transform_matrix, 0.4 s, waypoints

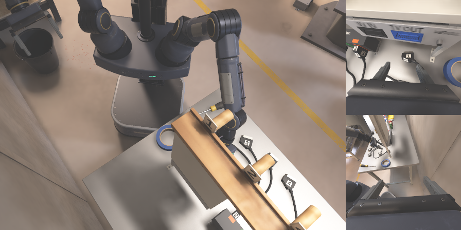R 322 -286 1175, 55 56 -62, 67 -74 -7, 110. L 597 344 914, 53 -22 -82, -60 -78 -18, 72. Base. Camera 893 185 1989, -41 0 -91, -12 99 5
right matrix: 0.500 0.666 0.554 0.322 0.373 -0.743 0.556 -0.286 0.782 -0.071 -0.619 1.175; gripper: 0.110
left matrix: 0.597 -0.601 0.532 0.597 -0.588 -0.779 -0.220 0.344 0.546 -0.181 -0.818 0.914; gripper: 0.072
base: 0.000 0.000 0.000

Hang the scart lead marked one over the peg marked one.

right matrix: 0.498 0.666 0.555 0.322 0.373 -0.743 0.556 -0.286 0.783 -0.070 -0.618 1.175
left matrix: 0.343 -0.862 0.372 0.557 -0.913 -0.400 -0.083 0.372 0.221 -0.311 -0.924 0.913
